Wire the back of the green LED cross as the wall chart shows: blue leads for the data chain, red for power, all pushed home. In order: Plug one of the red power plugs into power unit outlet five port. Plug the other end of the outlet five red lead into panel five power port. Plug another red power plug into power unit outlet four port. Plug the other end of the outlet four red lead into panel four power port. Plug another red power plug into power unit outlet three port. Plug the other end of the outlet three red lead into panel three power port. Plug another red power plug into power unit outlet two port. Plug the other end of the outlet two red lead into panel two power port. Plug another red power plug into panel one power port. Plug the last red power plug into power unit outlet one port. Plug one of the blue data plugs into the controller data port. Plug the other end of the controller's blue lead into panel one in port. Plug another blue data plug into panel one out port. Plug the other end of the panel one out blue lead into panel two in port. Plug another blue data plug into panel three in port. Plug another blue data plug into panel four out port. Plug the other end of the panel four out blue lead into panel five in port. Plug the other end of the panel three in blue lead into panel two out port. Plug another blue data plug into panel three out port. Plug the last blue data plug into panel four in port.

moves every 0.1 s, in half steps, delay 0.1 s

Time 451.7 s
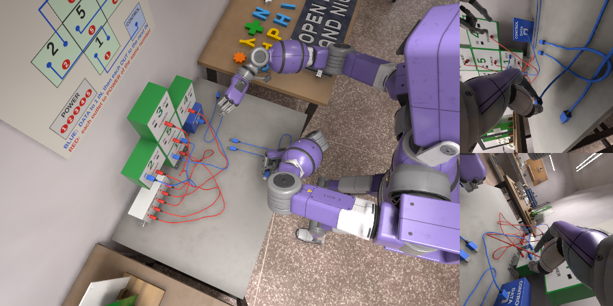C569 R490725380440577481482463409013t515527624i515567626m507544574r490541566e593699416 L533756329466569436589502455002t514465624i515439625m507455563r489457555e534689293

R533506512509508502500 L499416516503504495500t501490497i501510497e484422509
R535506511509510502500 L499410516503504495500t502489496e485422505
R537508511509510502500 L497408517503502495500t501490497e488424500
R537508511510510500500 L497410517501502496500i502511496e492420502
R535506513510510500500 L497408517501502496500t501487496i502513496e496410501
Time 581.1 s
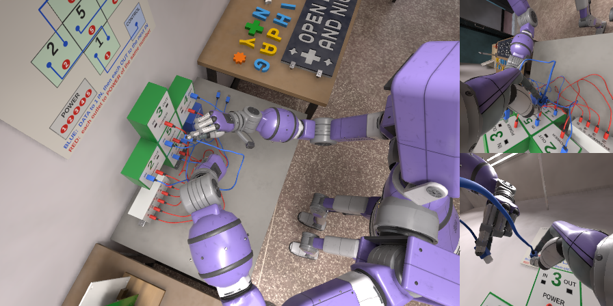C569 R468676331408504461499400493000t514536624i516558626m507545563r490543556e580725354 L475686308447581526427472437000t511464624i520442626m506455563r490456555e514651220

R442510524490506500500t503520492i503481492e458472484 L496492509502508502500t510478492
R445512521t503518494i503483494e458464504 Lt509484495i501517494
R456512517500502500500t502512496i502489496e467468511 L500500500500500500500t508489497i500511496
R472506512e477476509 L500500498t505489496
R485504507 Lt501488496
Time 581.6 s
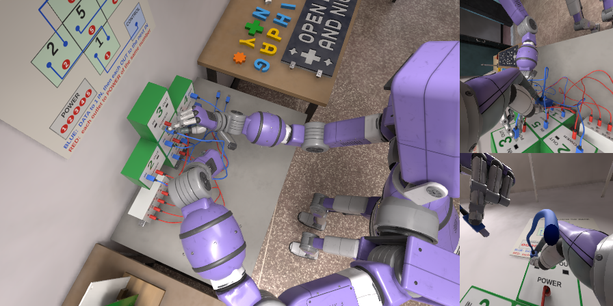C569 R454679338406500467500400502000t514536624i516559626m507545563r490543556e570718349 L474683311449580532422473444003t517465625i517441626m506455563r490456555e513650223

hold
hold
hold
Lt499489497
hold
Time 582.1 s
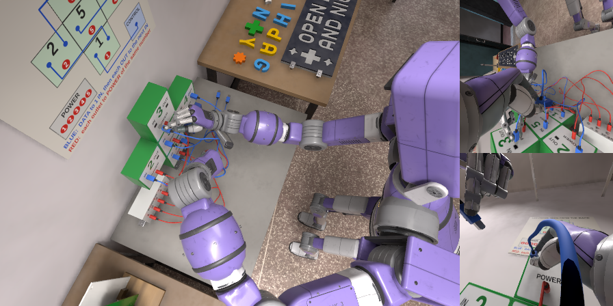C569 R453679339406500467500400502001t514536624i516559626m507545563r490543556e568716350 L474683311449580532422473444003t518465624i516440626m506455563r490456555e513650223

hold
hold
hold
hold
hold
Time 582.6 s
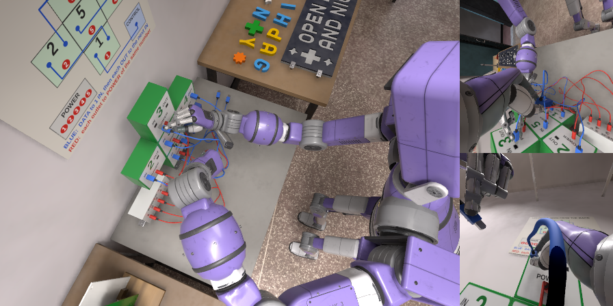C569 R453679339406500467500400502001t514536624i516559626m507545563r490543556e569716350 L474683311449580532422473444003t516466625i516441626m506455563r490456555e513650223

R494500501500492502500
R490500502501486504500
R487500505500488502500
R489500504
R492498502500498500500e492488510 Lt499488496
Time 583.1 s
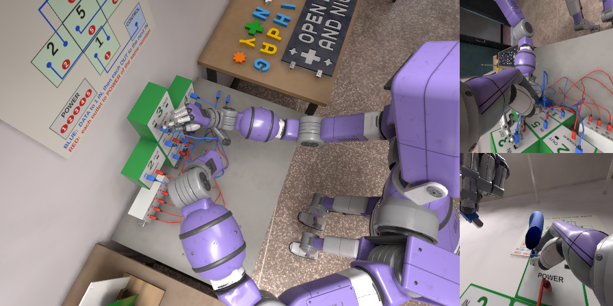C569 R451679339408498460501400501001t514536624i516559626m507545563r490543556e565713351 L474683311449580532422473444003t516466625i516441626m506455563r490456555e513650223

R495500497e496492509
R498500502e500496508
R500500508
R497500507
R494500501
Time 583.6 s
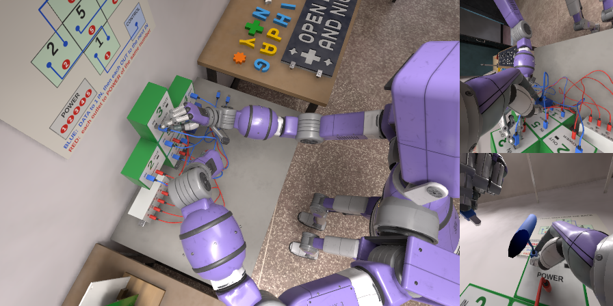C569 R450679340408498460501400501001t515536624i516559626m507545563r490543556e564711353 L474683311449580532422473444003t514465624i516441626m506455563r490456555e513650223

Rt503513496i502488496
Rt502515495i502486495
Rt502517494i502483494
Rt502519493i503481493
Rt502521492i504480492
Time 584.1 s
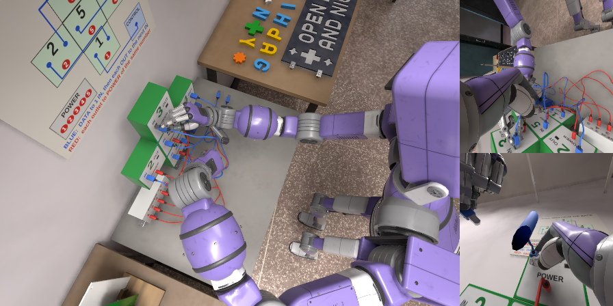C569 R450679339409498460501400501000t516536624i516558626m507545563r490543556e564710353 L474683311449580532422473444003t514465624i516441626m506455563r490456555e513650223

Rt502523491i504478491
R492502502
R492500502i501477490
R492500502
hold
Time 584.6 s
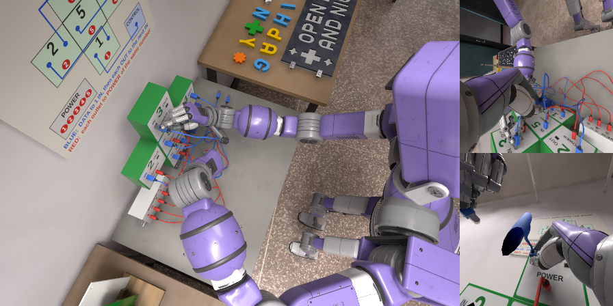C569 R450679340409498460501400501000t516537624i519558626m507545563r490543556e564710353 L474683311449580532422473444003t514465624i516441626m506455563r490456555e513650223

hold
hold
R504502497
R511500494
R511500494t504519493i501480492
Rt504513496i499487495
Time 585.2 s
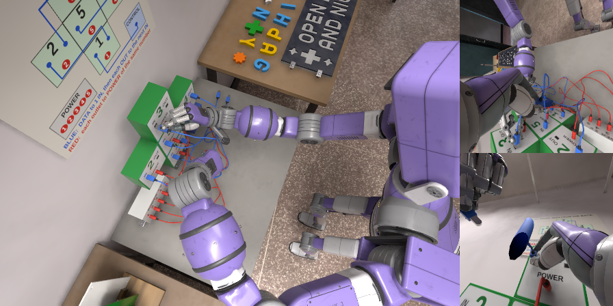C569 R450680339408499460501400501000t514537624i518558626m507545563r490543556e565712353 L474683311449580532422473444003t514465624i516441626m506455563r490456555e513650223

Rt505511497i499489496
hold
Rt503512496i502489497
Rt501512496
hold
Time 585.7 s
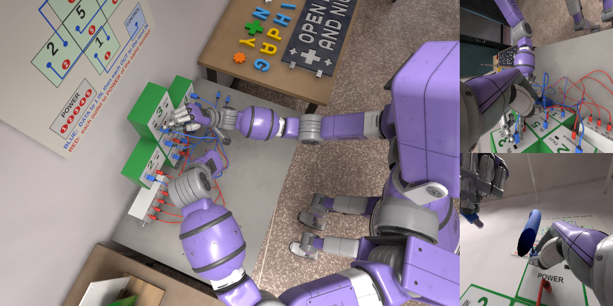C569 R451679339408498460501400501001t517536625i516559626m507545563r490543556e566712353 L474683311449580532422473444003t514465624i516441626m506455563r490456555e513650223

hold
hold
hold
R499500496501504506500
R497500495504508511500
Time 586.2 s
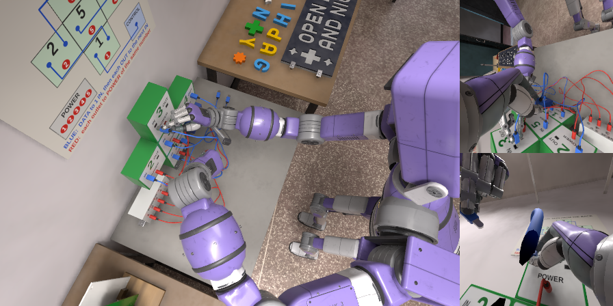C569 R451679339408498460501400501001t517536625i516559626m507545563r490543556e566712353 L474683311449580532422473444003t514465624i516441626m506455563r490456555e513650223

R494502499504508509500e493494495
R493500507t500511497i502488496
R495500505
R495498497e497494505
R496500491e497494505
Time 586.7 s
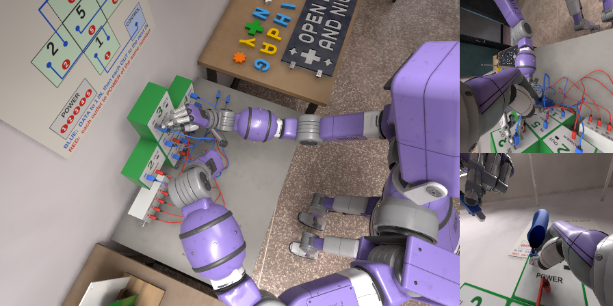C569 R450679339407494464507400499001t516536625i516559626m507545563r490543556e564711352 L474683311449580532422473444003t514465624i516441626m506455563r490456555e513651223

R494500493e496494503 L500500500
R496500499
R499502506t500513496i501488496 Lt502488496
R500500510t500515495i502485495
R500500510t500517494i502483494
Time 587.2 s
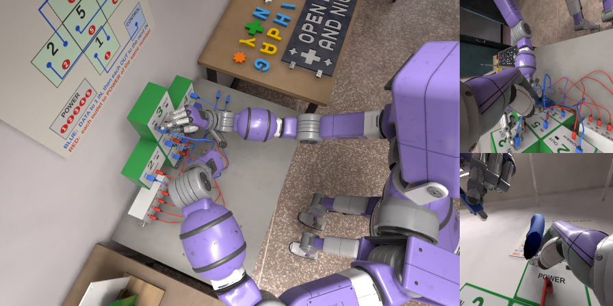C569 R450679339407494464507400499001t516536625i516559626m507545563r490543556e564710353 L474683311449580532422473444003t515465624i516441626m506455563r490456555e513650223

R495500505t501519493i503481493
R492500500t501521492i503479492
Rt501523490i504477490
hold
R494502501
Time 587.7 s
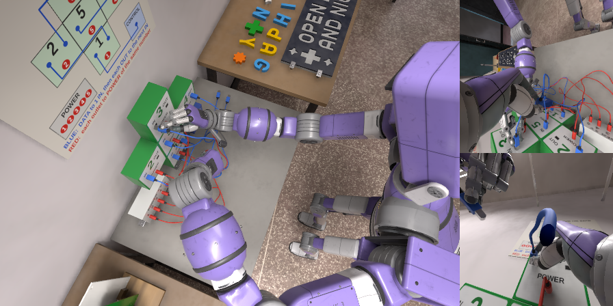C569 R449679339407494464507400499000t516537624i517559626m507545563r490543556e563710353 L474683311449580532422473444003t515465624i516441626m506455563r490456555e513650223

Rt501522491
hold
hold
hold
hold
R504498497t503521492i499477490
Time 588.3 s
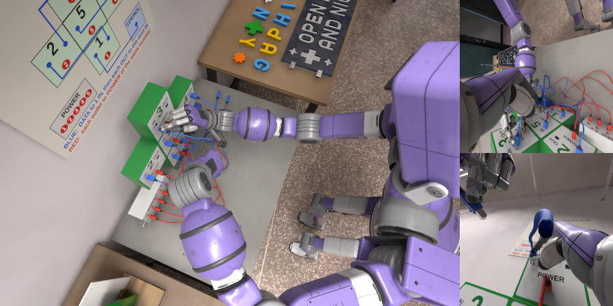C569 R449680339407494464507400499000t515537624i521558626m507545563r490543556e563710353 L474683311449580532422473444003t515465624i516441626m506455563r490456555e513650223

R511498494
R511500496t506518493i499480491
Rt507512496i498486494
R502500500t507510497i498488496
Ri499489496
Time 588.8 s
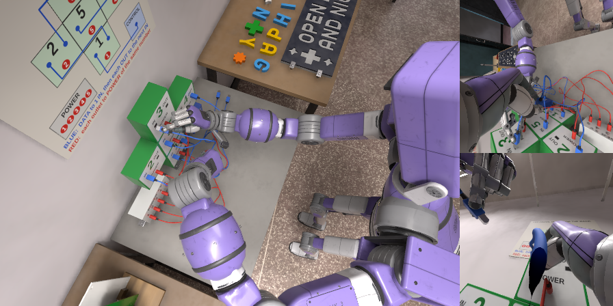C569 R451679338407494464507400499000t514537624i518558626m507545563r490543556e565712353 L474683311449580532422473444003t515465624i516441626m506455563r490456555e513650223

hold
Rt501512496
hold
hold
hold
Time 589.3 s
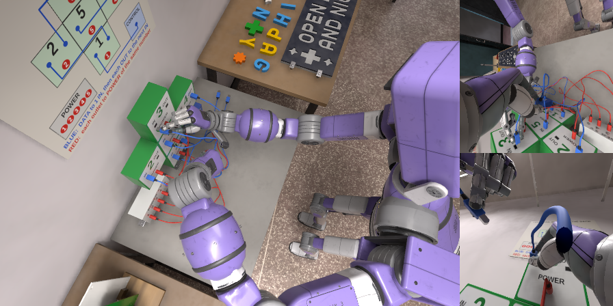C569 R451679338407494464507400499001t518536624i516559626m507545563r490543556e565712353 L474683311449580532422473444003t515465624i516441626m506455563r490456555e513650223

hold
Rt500512497
R501500504498502500500
R502498510496504503500
R500500512496506503500
R498500511t500512496
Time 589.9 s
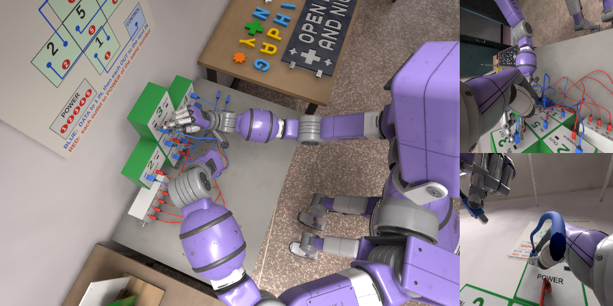C569 R451679339407493465508400500001t517536625i516559626m507545563r490543556e565713352 L474683311449580532422473444003t515465624i516441626m506455563r490456555e513650223

R495500505
R494498499498500500500
R495500495
R496500493
Rt499512496
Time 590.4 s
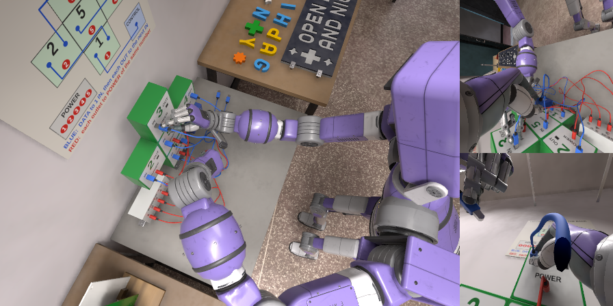C569 R450679340406492467508400502001t516536625i516559626m507545563r490543556e564712351 L474683311449580532422473444003t515465624i516441626m506455563r490456555e513650223

R501500504
R502500510
R502500510e501496514
R499500506e500496512
R494500501
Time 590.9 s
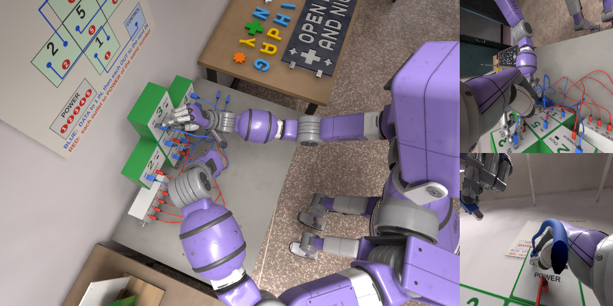C569 R450679341406492467508400502001t515536625i516559626m507545563r490543556e564711352 L474683311449580532422473444003t515465624i516441626m506455563r490456555e513650223

R493500497t501514495i502486495
Rt501516494i503484494
Rt501518493i503482493
Rt501520492i503480492
Rt502522491i504479491
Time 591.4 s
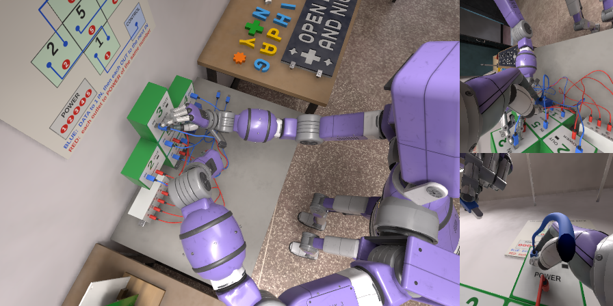C569 R450679340406492467508400502001t515536624i516558626m507545563r490543556e564711352 L474683311449580532422473444003t515465624i516441626m506455563r490456555e513650223

Rt501523491i504478491
R498500498500502500500
R499498494502508502500
R498498492503512504500
R498498490501514504500
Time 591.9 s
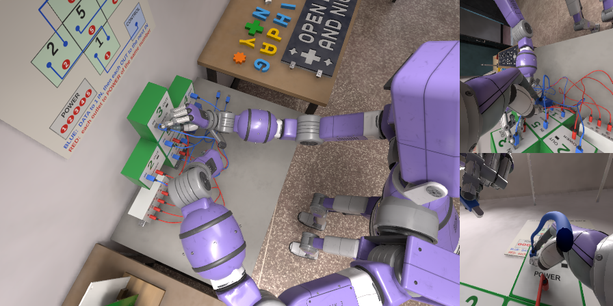C569 R449679341405492469508400501000t516536624i521558626m507545563r490543556e564712351 L474683311449580532422473444003t515465624i516441626m506455563r490456555e513650223

R498498492501512504500
Rt502522491i499478490
R498498498
hold
hold
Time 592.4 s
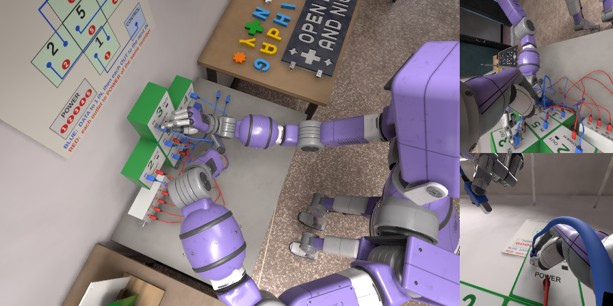C569 R449679340403490476510401500000t515537624i517558626m507545563r490543556e565713347 L474683311449580532422473444003t515465624i516441626m506455563r490456555e513650223

hold
hold
R496498501498500498500t504527489i504475489
R494500501496500499500t505532485i505469485
R489500504t505533484i506469484
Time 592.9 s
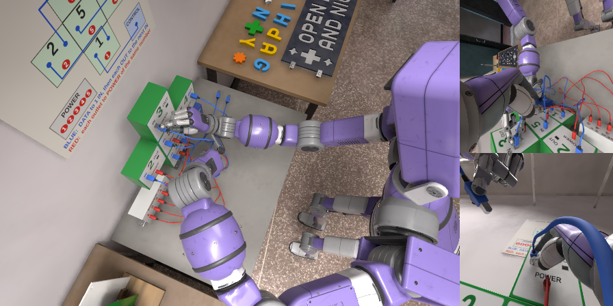C569 R449679340403490476510401500000t515537624i516558626m507545563r490543556e565713347 L474683311449580532422473444003t515465624i516441626m506455563r490456555e513650223

R483502506500502502500i506468483
R479502508503502504500
R479504508503500504500
R479506508504500507500
R479508506504502507500t503531485i507467483
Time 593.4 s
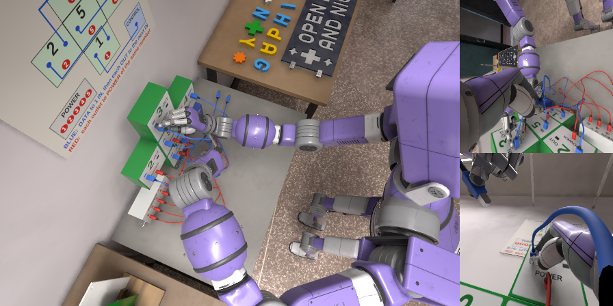C569 R447679340404488476513401500000t517538624i516559626m507545563r490543556e561709347 L475683311449580532422473444003t515465624i516441626m506455563r490456555e513650223

R484504501500502500500
R484500501496502491500
R485498505495500487500
R485496507495500487500
R485500507499500496500
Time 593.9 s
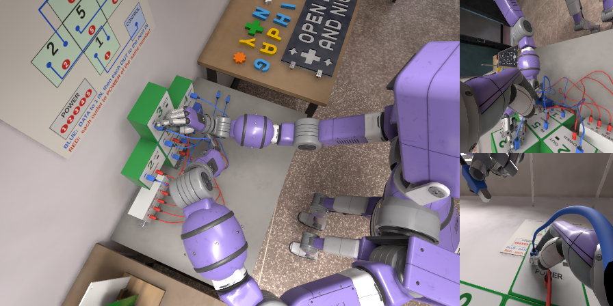C569 R446679341404488476512401501000t517538624i516559626m507545563r490543556e561708347 L475683311449580532422473444003t515465624i516441626m506455563r490456555e513650223

R487504507501502504500
R485504505501502506500
hold
hold
hold
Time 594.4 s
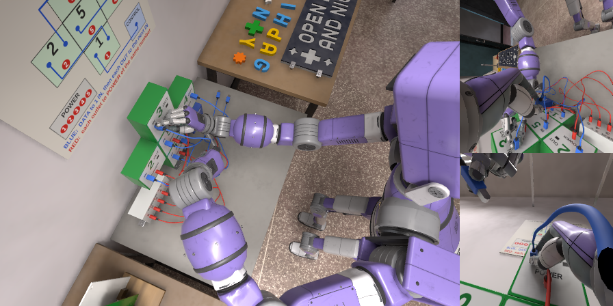C569 R446679341404487476514401500000t517538624i516559626m507545563r490543556e560708347 L474683311449580532422473444003t515465624i516441626m506455563r490456555e513650223

R494500501499502494500
R504498497496502491500
R504498497
hold
Rt503525489i505474488
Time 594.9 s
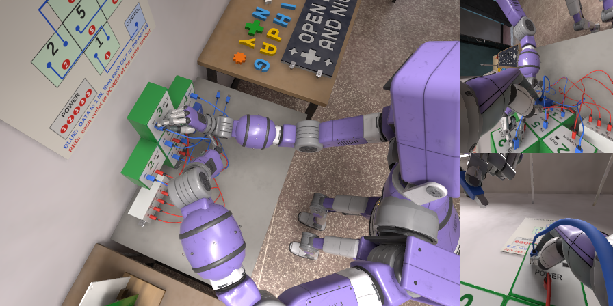C569 R447679340403490477510400502000t516537624i516558626m507545563r490543556e563711346 L474683311449580532422473444003t515465624i516441626m506455563r490456555e513650223

Rt502517494i503481493m500501499r500501499
Rt501512497i502487496
R502500500t501504499i501495499m499500500r499500500
Rt500501500i500501500m500499501r500499501
Rt500500499
Rt501499499i500501499
Rt501498499i500502499
Rt500495499i499505499m500500502r500500501
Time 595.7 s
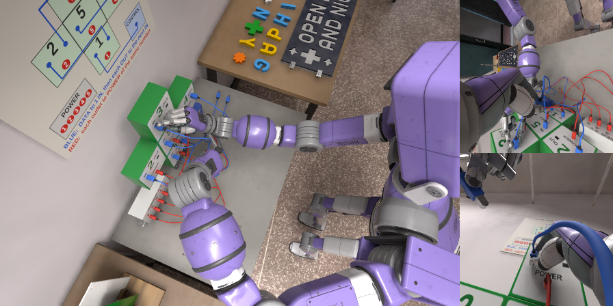C569 R447679340403490477510400502003t515534624i516561626m507545563r490543556e563711346 L474683311449580532422473444003t515465624i516441626m506455563r490456555e513650223

Rt499493500i499507500m500498504r500499505
Ri499504500m500499507r500497506
Rm499500504r500498507
R502500502500498498500m499500503r500499505
R513500504501494496500m500500502r500500504
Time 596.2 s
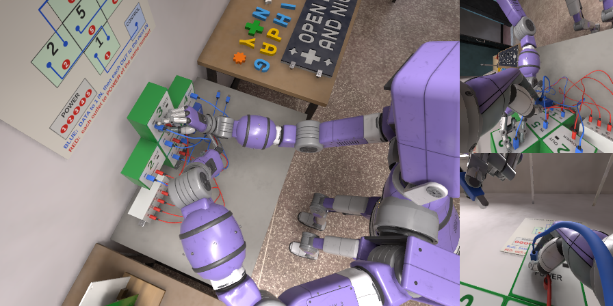C569 R447679340403490477510400502013t515528624i515567625m507543569r490540562e563711346 L474683311449580532422473444003t515465624i516441626m506455563r490456555e513650223

R528500507502492491500m500500502
R543508510504488491500m500500502 L498504502502498500500
R551518510507486494500m500500502 L495512503505492497500
R550542506515490503500m500500502e541530520 L489528506511480496500
R547564501521496514500i500499500m500500502e531528492 L482544512519470494500
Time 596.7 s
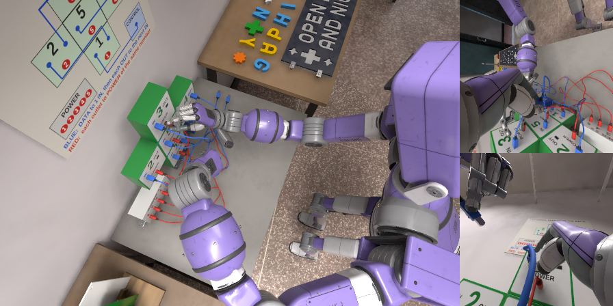C569 R455681342405497469503400499013t515527624i515567625m506543571r490540566e571718354 L473684311449580532423474441003t515465624i516441626m506455563r490456555e513651223

R542582498527500521500m500500502e520522478 L478556515525462495500t501487496i502513496
R540590496529502525500m500501502 L476558515528458496500t501485495i502515495
R540592496532504526500 L477560517528458498500t502483494i503517494
R540586496530506527500 L475558517529460500500t502481493i503519493
R532572498523506522500 L469552518525466501500t503479492i504521492
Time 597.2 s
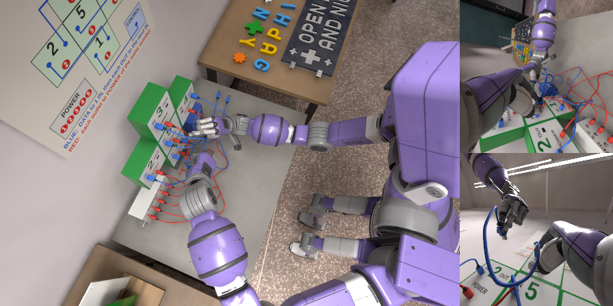C569 R467701342406488468520405476013t515527624i515566625m507543574r490540566e577723351 L468698315442575530447492416002t514465624i516441626m506455563r490456555e515660217

R522550498515504515500 L461540520517476503500t503477491i504523490
R510524498510502508500 L450526524509488502500
L444520526e485514546
L440514526t505478492i504523491
L446514523
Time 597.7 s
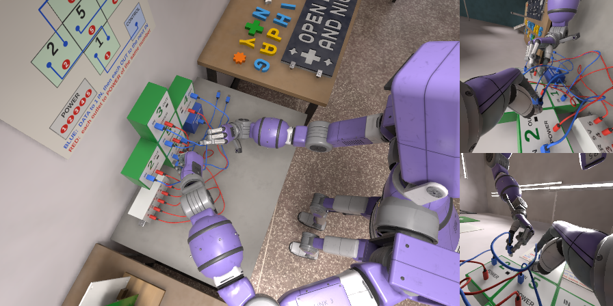C569 R472712341407481469530412463013t515527624i515566625m507544574r490540566e576723351 L456707321436571528463504407002t513465624i516441626m506455563r490456555e513666222

L456510517
L471506510
L487502505t507481493i497520491
Lt508488496i495514494
Lt509490497i497512495
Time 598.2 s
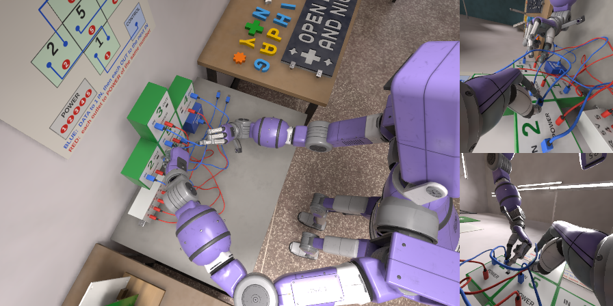C569 R472712341407481469530412463013t515527624i515566625m507544574r490540566e576723351 L446710324436571528463503407000t511463624i521442626m506455563r490456555e511670231

Li501511497
Lt503488496
Lt500488496
hold
hold
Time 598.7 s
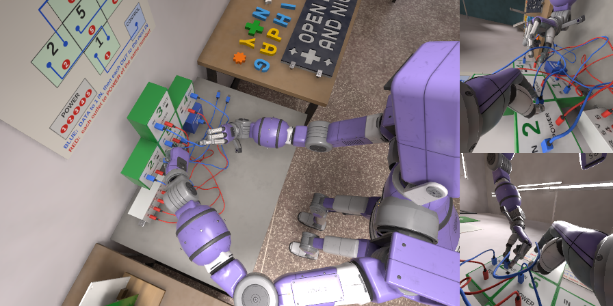C569 R472712341407481469530412463013t515527624i515566625m507544574r490540566e576723351 L446710325436571528463503407003t518465624i515440627m506455563r490456555e511670231

hold
L496500501500506498500
L494498501499514496500t499489497i502513496
L492500502499518494500
L492500502499518494500
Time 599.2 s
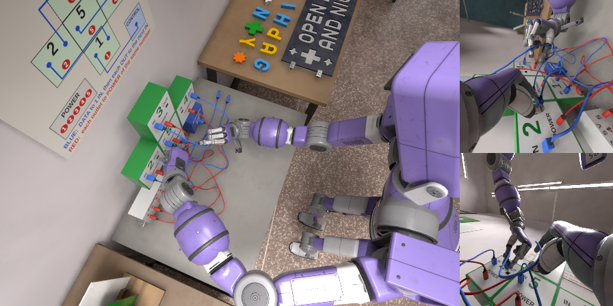C569 R472712341407481469530412463013t515527624i515566625m507544574r490540566e576723351 L446709325438572531459504409002t517465624i515440627m506455563r490456555e511671233

L491498504499512496500
L491500504
L492500502
L493500497
L496500503t501487496i503515495
